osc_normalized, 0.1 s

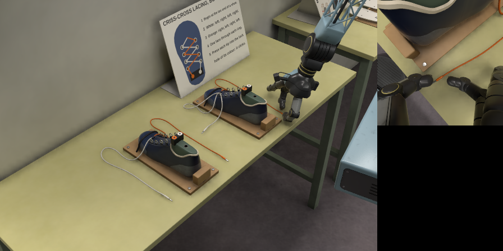R 498 -376 11, 27 17 -95, 58 -82 2, 28, tips 0 -27 158, 30 122 159, 0 25 160, -30 124 157. Base. Camera 60 969 1087, 41 -66 -63, -86 -52 -2

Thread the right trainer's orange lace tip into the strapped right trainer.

[0.002, 0.000, -0.021, 0.000, 0.000, 0.000, 0.62, 0.000, 0.000, 0.000, 0.000, 0.000, 0.000, 0.000, 0.000, 0.000, 0.000, 0.000, 0.000, 0.000, 0.000, 0.000]
